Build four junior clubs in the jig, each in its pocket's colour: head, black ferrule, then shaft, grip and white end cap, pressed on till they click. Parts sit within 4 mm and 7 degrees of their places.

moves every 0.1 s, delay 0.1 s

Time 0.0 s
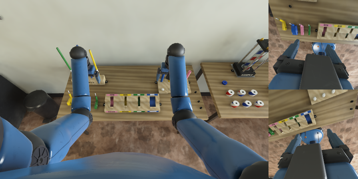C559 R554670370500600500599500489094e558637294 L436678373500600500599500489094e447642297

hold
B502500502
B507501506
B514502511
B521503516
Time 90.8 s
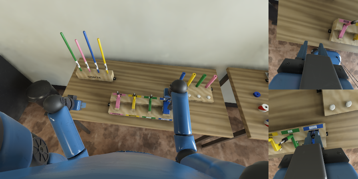C559 R560693350503597526599500489014e560653257 L428676330504591541599500489040e459654241

hold
R500500500
hold
R500500500500500500527 L500500500500500500495
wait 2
L500499500
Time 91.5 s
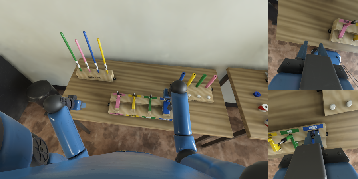C559 R560694350503597526599500489014e560653257 L428676330504591541599500489040e459654241

hold
hold
hold
hold
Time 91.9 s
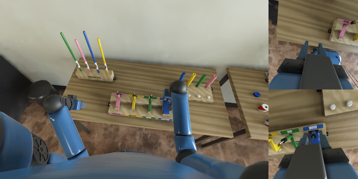C559 R560694350503597526599500489041e560653257 L428676330504591541599500489035e459654241

R500491500 L501502508501500500500
R501477499501500500500 L502507523502500500500
R505463496503500500500 L504512540503500500500
R511454491505500500500 L505515554505500499500
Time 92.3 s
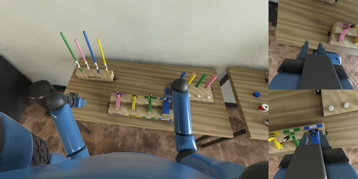C559 R560687350503596527599500489041e560653258 L429678337504590542599500489035e457655243

R519453484506500499500 L506517561506500499500
R527459478506500499500 L506517563507500499500
R535470472506500499500 L506517564508500499500
R541482466505500499500 L507517564508500499500
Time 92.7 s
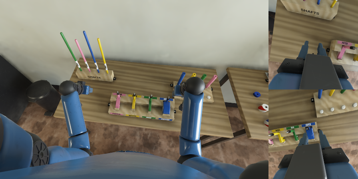C559 R570668342504593536599500489041e562654254 L431685363506586550599500489035e451655258

R545493462504500499500 L507517563508500499500
R546505461 L506516563508500500500
R544515460 L505516562507500500500
R539522460500500500500 L505516559506500499500
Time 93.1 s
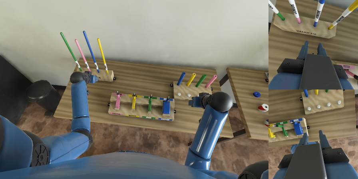C559 R589667326504591541599500489041e561655241 L434693391506580559599500489035e448651276

R532523463 L505514550505500499500
R523519470 L503509536
R513512481 L502505521502499500500
R505505492
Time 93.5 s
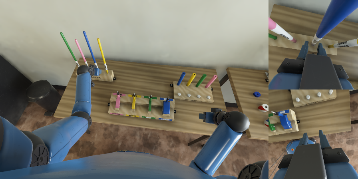C559 R601675312504591541599501490041e554654231 L436698411507577564599500489035e446644294

hold
L499499500
hold
hold
hold
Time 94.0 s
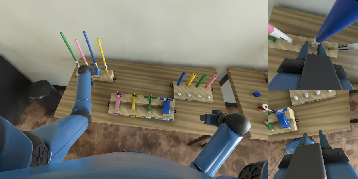C559 R602676311504591541599500489041e553654230 L436699412507576564599500490035e446643296

L500500500500500500465
hold
hold
hold
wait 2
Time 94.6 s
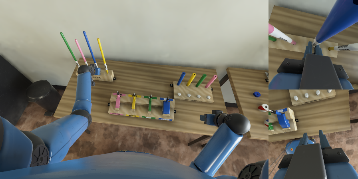C559 R602676311504591540599500489041e553654230 L436699412507576564599500490012e446643296

hold
hold
L500492500
L500478500
L500467499
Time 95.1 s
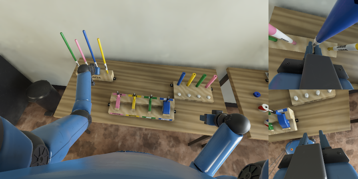C559 R602676311504591540599500489041e553654230 L436696412507576564599500490011e446643296

L500462499
L501467498500501500500
L504479496
L513488488500502500500
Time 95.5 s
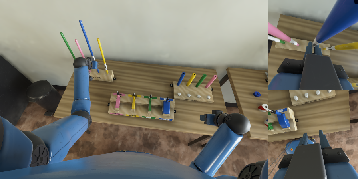C559 R602676311504591541599500489041e553654231 L436682411507576564599500489011e446643295

L525490476500505500500
L536489467500508500500
L545488462500509500500
L550488461500510500500
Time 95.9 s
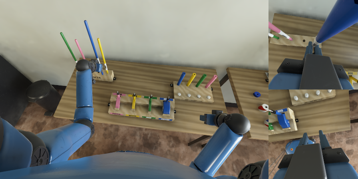C559 R602676311504591540599500489041e553654230 L449677400512576563598500481011e449648286

L553488463500511500500
L555488466500512499500
L557488468500512499500
L558488470500511500500
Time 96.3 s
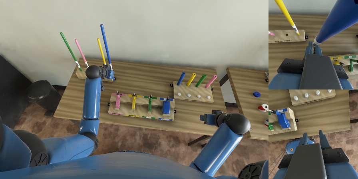C559 R602676311504591540599500489041e553654230 L472672384522576561594500465011e454652274

L559487472500511500500
L560487475500511499500
L561489477500511499500
L562490478499510499500
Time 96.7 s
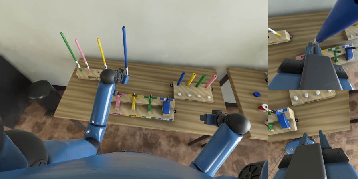C559 R602676311504591540599500489041e553654231 L497666372531576557587501451011e458653269

L562491479499510500500
L563493479500509500500
L562497478500508499500
L561499477500508499500
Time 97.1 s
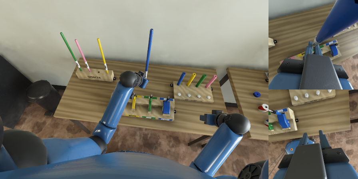C559 R602676311504591540599500489041e553654230 L524663363538577552580501440011e464652270

L559503475500507500500
L552506475500506500500
L541507477500504499500
L526506484500503499500
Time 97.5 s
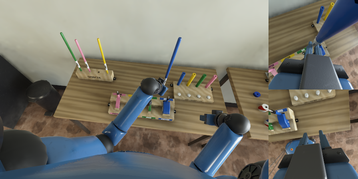C559 R602676311504591540599500489041e553654230 L548665352543577548574501432011e472651271

L511503492
L503500497
L500500500
hold
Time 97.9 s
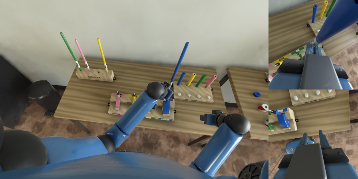C559 R602676311504591540599500489041e553654230 L554666349545576547572500431011e474651270

hold
hold
hold
L506499500
L512499501
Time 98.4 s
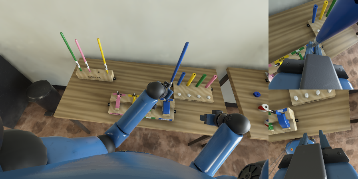C559 R602676311504591540599500489041e553654230 L554666349544576547572500431011e474651270

L514499501
L512499500
L508500500
L504502500
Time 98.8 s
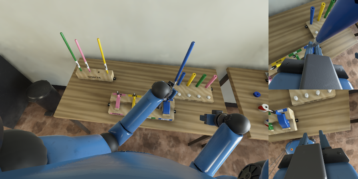C559 R602676311504591540599500489041e553654230 L559666350544576547572500431011e477649272

L501504500
L500504500
L500505500
L500507500
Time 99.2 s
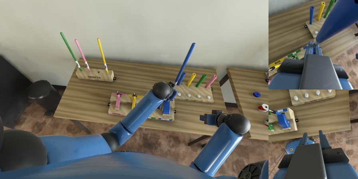C559 R602676311504591540599500489041e553654230 L560668350544576547572500431011e477649272

L499511500
L499516500499500501500
L499517500499500502500
L498518499498500503500
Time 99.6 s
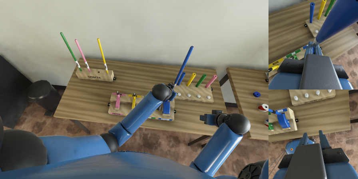C559 R602676311504591541599500489041e553654231 L560672350544576547572500431011e477650272

L498519499
L498518500
L499509500498500502500
R501501502 L500502500499500500500
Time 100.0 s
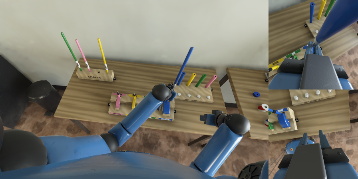C558 R602676311504591541599500489041e554654231 L560672351545576547572500431011e477650273

L500500500
hold
hold
hold
